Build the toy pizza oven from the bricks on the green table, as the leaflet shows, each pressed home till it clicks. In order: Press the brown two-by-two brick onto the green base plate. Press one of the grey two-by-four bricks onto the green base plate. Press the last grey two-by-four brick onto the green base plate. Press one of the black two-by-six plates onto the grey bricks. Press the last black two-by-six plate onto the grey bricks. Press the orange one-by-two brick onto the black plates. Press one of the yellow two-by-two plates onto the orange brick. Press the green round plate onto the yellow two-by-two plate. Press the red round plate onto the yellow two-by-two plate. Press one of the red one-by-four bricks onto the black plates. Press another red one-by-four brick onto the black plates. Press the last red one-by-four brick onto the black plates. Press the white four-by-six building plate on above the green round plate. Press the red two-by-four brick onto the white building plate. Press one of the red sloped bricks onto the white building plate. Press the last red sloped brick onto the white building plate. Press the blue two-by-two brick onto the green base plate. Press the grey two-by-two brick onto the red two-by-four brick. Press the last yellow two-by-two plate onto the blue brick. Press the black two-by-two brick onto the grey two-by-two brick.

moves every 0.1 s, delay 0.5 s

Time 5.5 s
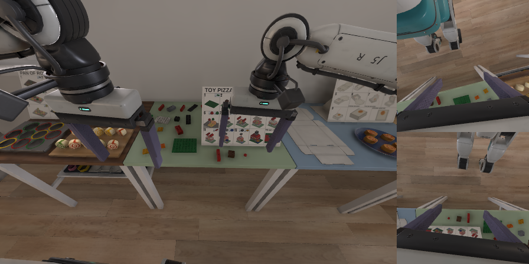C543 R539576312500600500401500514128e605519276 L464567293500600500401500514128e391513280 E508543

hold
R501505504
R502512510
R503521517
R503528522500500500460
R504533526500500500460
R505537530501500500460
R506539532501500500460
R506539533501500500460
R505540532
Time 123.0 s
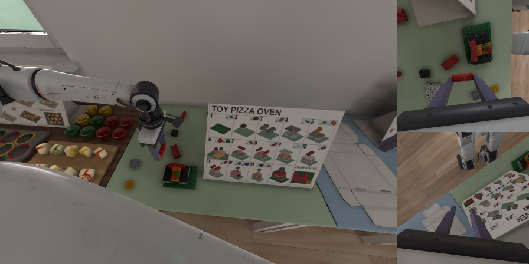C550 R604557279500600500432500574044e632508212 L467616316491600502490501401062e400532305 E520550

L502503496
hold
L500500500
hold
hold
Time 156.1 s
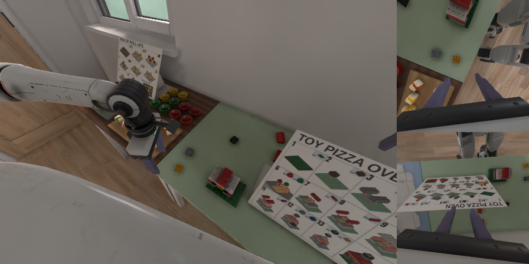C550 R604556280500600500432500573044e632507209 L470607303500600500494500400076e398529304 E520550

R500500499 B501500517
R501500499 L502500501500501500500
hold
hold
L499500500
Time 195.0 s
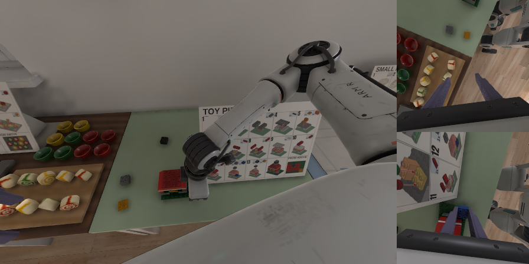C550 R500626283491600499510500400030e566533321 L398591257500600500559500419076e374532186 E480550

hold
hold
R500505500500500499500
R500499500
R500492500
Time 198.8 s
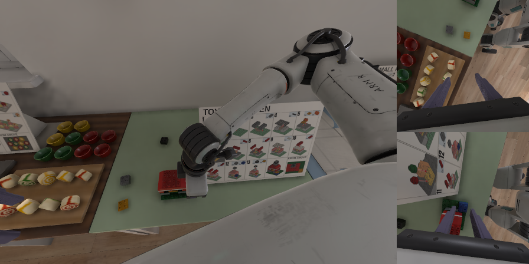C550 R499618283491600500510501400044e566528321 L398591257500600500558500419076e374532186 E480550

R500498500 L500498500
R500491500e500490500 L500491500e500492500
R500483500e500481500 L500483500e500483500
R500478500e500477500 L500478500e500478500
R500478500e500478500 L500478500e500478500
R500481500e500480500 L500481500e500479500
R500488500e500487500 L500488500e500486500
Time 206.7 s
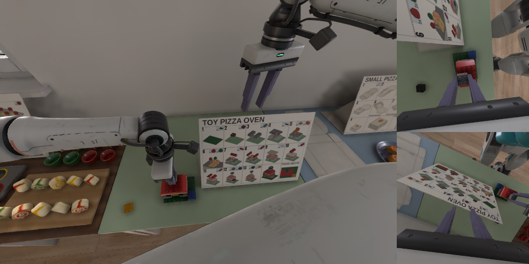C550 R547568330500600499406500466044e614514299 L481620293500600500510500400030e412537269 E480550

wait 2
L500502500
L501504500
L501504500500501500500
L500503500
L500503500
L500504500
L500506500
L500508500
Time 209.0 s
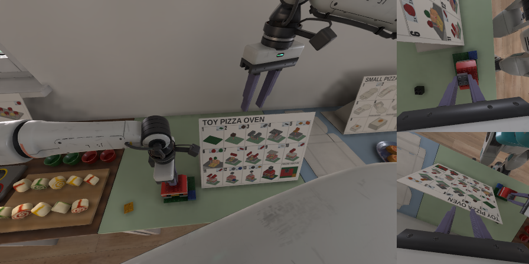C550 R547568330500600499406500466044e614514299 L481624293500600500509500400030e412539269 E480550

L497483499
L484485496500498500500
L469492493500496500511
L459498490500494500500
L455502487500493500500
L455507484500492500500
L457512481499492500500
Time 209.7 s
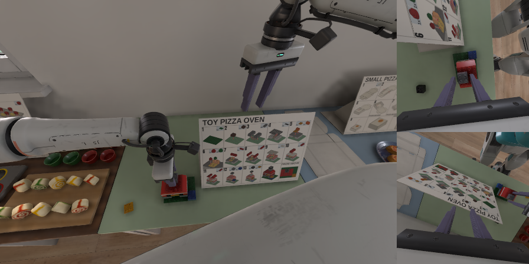C550 R547568330500600499406500466044e614514298 L481620293500600500509500400044e411537269 E480550

L461519478499492500500e473504466
L466524477500492501500
L472524479500493501500
L477522482500495500500
L483518487500497500500
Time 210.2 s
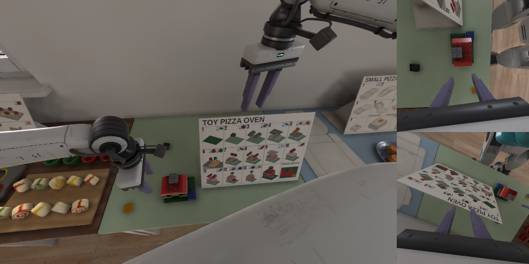C550 R547568330500600499406500466044e614514299 L459619287500600501521501402055e393536254 E480550

L489515491
L494510496
L498506498
hold
L500501500
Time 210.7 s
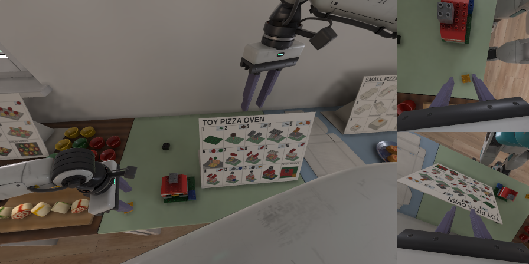C550 R547568330500600499406500466044e614514299 L442631275500600501534500406055e381540237 E480550

L500500500
hold
hold
L500510500
L500520499
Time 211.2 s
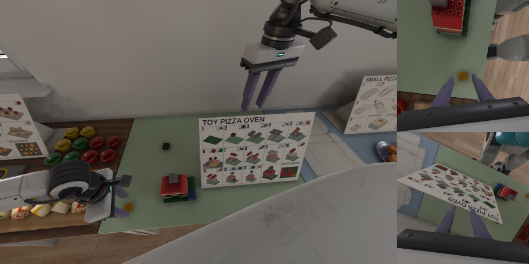C550 R547568330500600499406500466044e614514299 L439636273500600500535500406055e380542233 E480550

L500519499
L500513500500499500500
L500507500
L500503500
hold
hold
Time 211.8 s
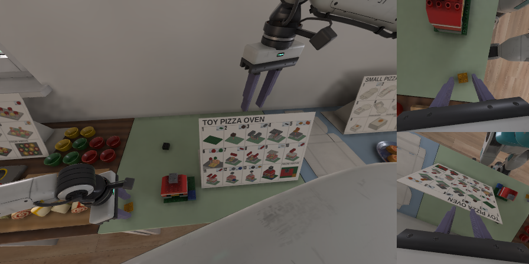C550 R547568330500600499406500466044e614514299 L439641272500600500535500406055e380544234 E480550

hold
L500500500500500500463
hold
hold
hold
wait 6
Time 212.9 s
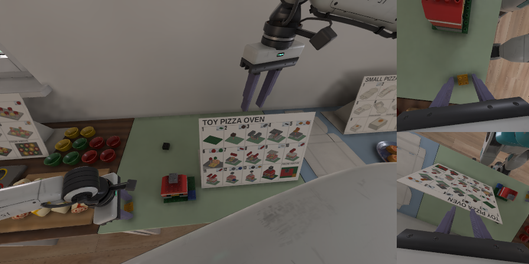C550 R547568330500600499406500466044e614514299 L439644272500600500535500406055e381546235 E480550

L502496500
L506488501
L514480502500501500500e505489512
L524476504500503500500e510488521
L533474505499505500500e514491527
L539471505499505500500
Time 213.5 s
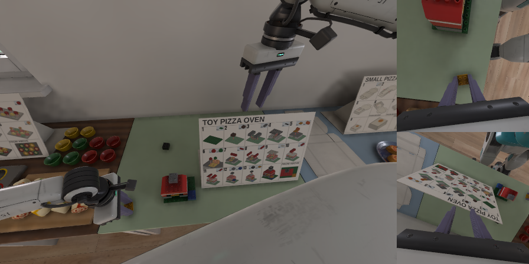C550 R547568330500600499406500466044e614514299 L439644272500600500535500406031e381546235 E480550

L541470506500505500500
L543472506500505500500
L545476506500505500500
L547482507500505500500
L549488507500505499500
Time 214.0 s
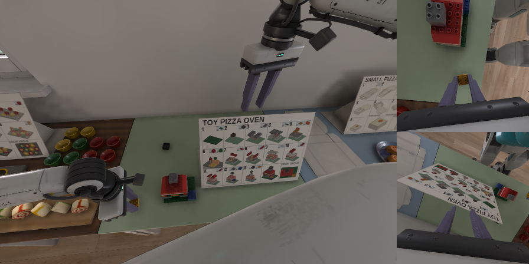C550 R547568330501600499406500466044e614514299 L449633274500600500531500405031e385542243 E480550

L551493507500506499500
L551500508500506500500e548501527
L550508509500505499500
L539517508501505499500
L522527506501504499500
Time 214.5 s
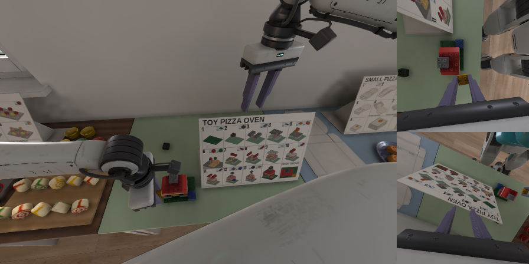C550 R547568330501600499406500466044e614514299 L473619278499600500522500402031e402538262 E480550

L507529504501503499500
L499525502
L497517501
L498510501
L499505500
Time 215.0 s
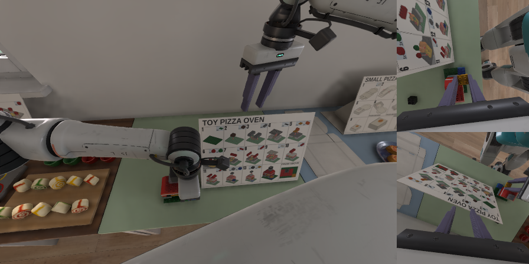C550 R547568330501600499406500466044e614514299 L499621282499600499512499401031e426541275 E480550

hold
hold
hold
hold
hold
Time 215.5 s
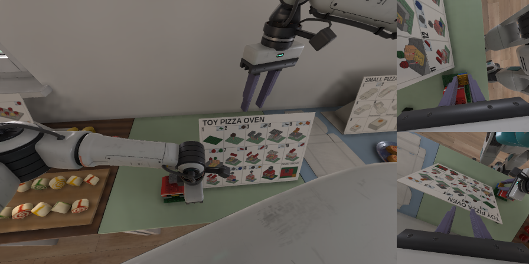C550 R547568330500600499406500466044e614514299 L501632283500600500509500400031e428547275 E480550

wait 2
L497503500
L495506500
L496508500
L497508500
L498506500
L499505500
L500506500
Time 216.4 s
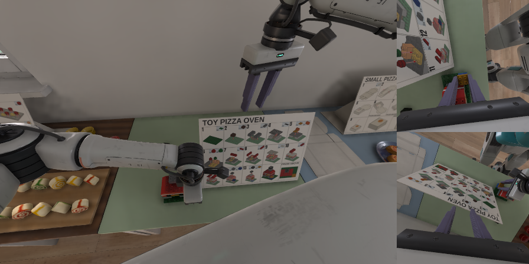C550 R547568330500600499406500466044e614514299 L500634283500600500509500400031e428548275 E480550

L500508500
L500508500
hold
hold
L500503500
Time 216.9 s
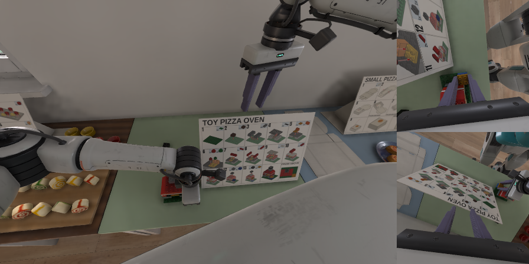C550 R547568330500600499406500466044e614514299 L499637283500600500509500400031e427549275 E480550

L500501500500500500514
hold
hold
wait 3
L500498500
L500489500
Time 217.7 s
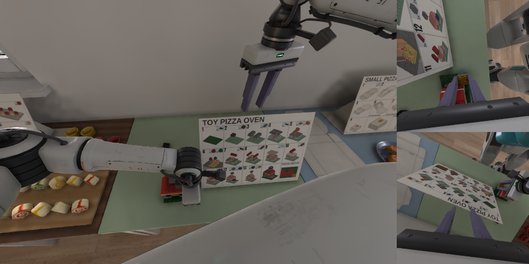C550 R547568330500600499406500466044e614514299 L499638283500600500509500400031e427550274 E480550

L499478501
L498469505
L497464512500501500511
L490466524499503500500
L481472536499504500500
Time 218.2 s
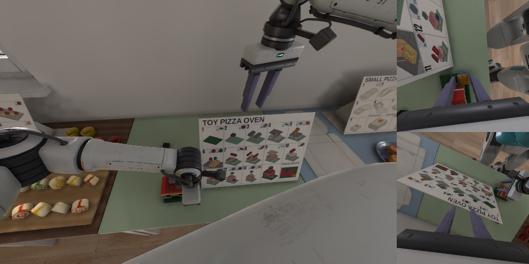C550 R547568330500600499406500466044e614514299 L499637283500600500509500400045e427550274 E480550

L473482541500504500500
L468492542500505500500
L465499542500505500500
L464503541500504500500
L466508541501504501500
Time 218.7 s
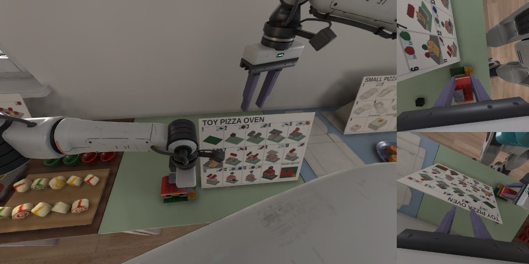C550 R547568330500600499406500466044e614514299 L497621289500600500507500400045e424541275 E480550

L469513542501505501500
L475520543501505500500
L481525543501505500500
L485526538501504501500
L489524532501503501500
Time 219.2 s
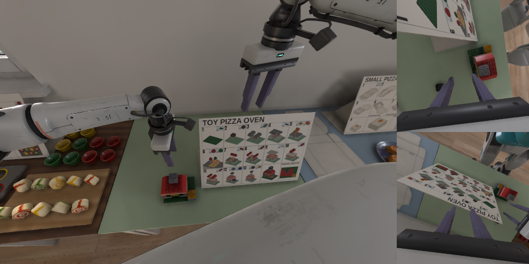C550 R547568330500600499406500466044e614514299 L477617314500600499498499400056e417538272 E480550

L493521523
L495517516502501500500
L498511509
L500506504
L500503502
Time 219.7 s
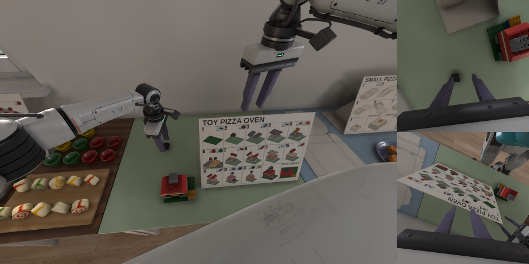C550 R547568330501600500406500466044e614514298 L465629336500600499489499401056e424545274 E480550

hold
hold
hold
L500500500
hold
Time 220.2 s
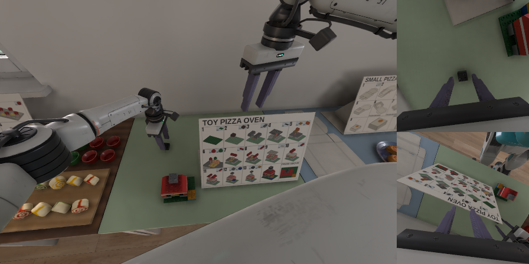C550 R547568330500600499406500466044e614514299 L463636342500600500488500401056e432550276 E480550

L500501500
L501504500499499500500
L501509500499498500500
L501514499500498500500
L500516499
L500512500
L500505501
hold
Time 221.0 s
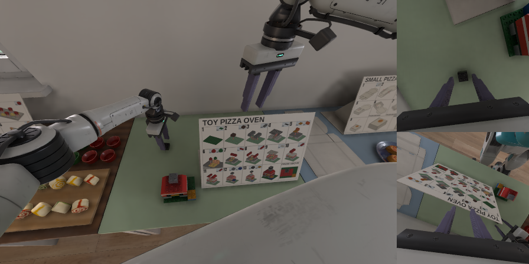C550 R547568330500600499406500466044e614514299 L463637342500600500489500401056e434551276 E480550

hold
L500500500500500500463
hold
hold
hold
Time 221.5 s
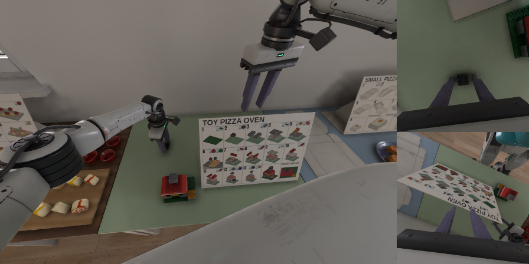C550 R547568330500600499406500466044e614514299 L463643342500600500490500400056e436554276 E480550

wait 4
L500499499
L501491496
L503482491
L506476482500498500500
L509472473500496500500
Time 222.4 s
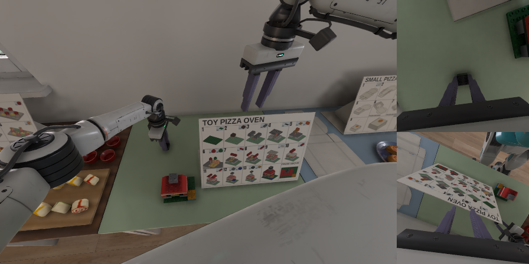C550 R547568330500600499406500466044e614514299 L463643342500600500490500400030e436554276 E480550

L511468467499495500500
L513466463499495500500
L515466461499495500500
L515467459498495499500
L516474456498494499500
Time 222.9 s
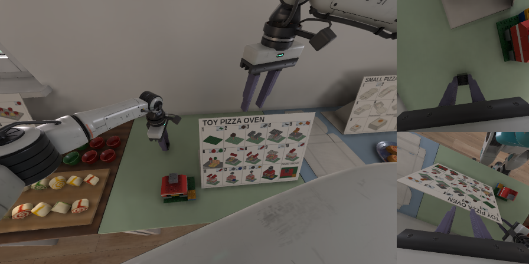C550 R547568330500600499406500466044e614514298 L465634336500600501492501400030e428550275 E480550

L517482454499494500500e491485496
L516491457499495500500e495490498
L514499463498496500500
L511505471
L508508480
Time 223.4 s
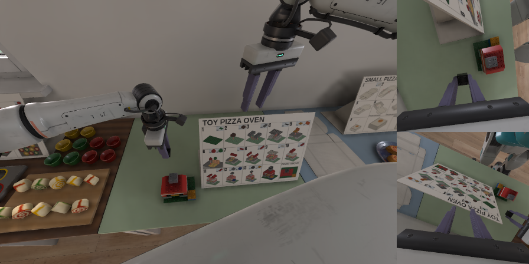C550 R547568330500600499406500466044e614514299 L473616315500600501502501400030e414538270 E480550

L504507489
L502505495
L501503499
hold
hold
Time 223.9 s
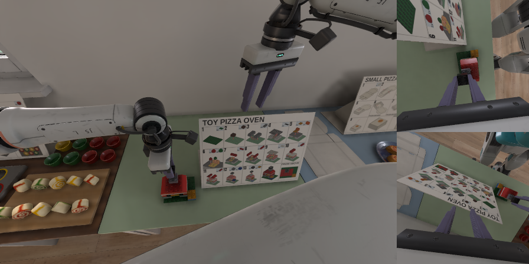C550 R547568330500600499406500466044e614514299 L481614295500600500509500400030e411535269 E480550

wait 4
L500501500
L500503500
L500504500
L500503500
L500503500
L500504500
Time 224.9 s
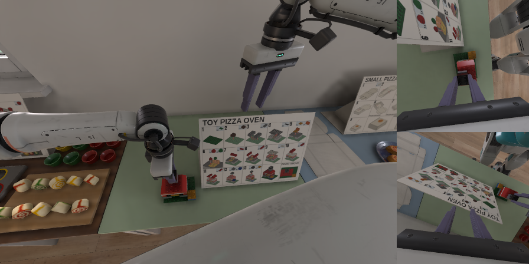C550 R547568330500600499406500466044e614514299 L481616293500600500509500400030e412536269 E480550

L500506500
L500508500
L500508500
L500506500
hold
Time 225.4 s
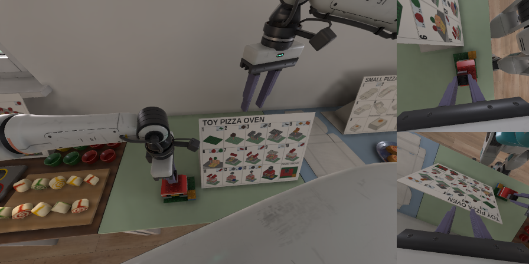C550 R547568330500600499406500466044e614514299 L481618293500600500509500400030e412537269 E480550

hold
L500503500
L500501500500500500514
hold
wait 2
L500500500
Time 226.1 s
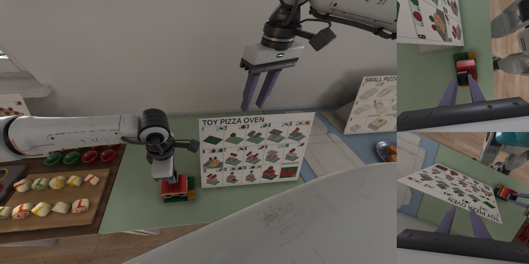C550 R547568330500600500406500466044e614514299 L481619294500600500509500400030e412538269 E480550

hold
L500498500
L500491500
L499484499
L492482491
L485483482
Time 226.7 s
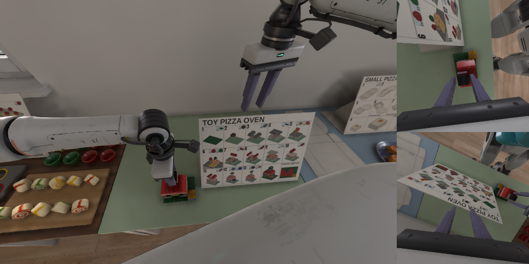C550 R547568330500600499406500466044e614514299 L481619293500600500509500400044e412538269 E480550

L479484475
L476484471
L474485469
L475485469
L478487473
